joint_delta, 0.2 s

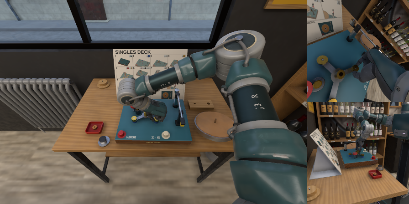R joints 107 27 -118 109 -88 103 -10, 462 -129 881, 0 0 -100, -4 -100 0, 9, tips 14 30 124, 15 64 125, 7 44 63, -10 41 57, -22 41 52. Torso joints 620. Base. Camera 132 -24 1344, 68 -18 -71, -26 -97 0

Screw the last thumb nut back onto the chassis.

R491482495395648510673491t504515495i502484495m500500500r500501499l500501499 B500500500
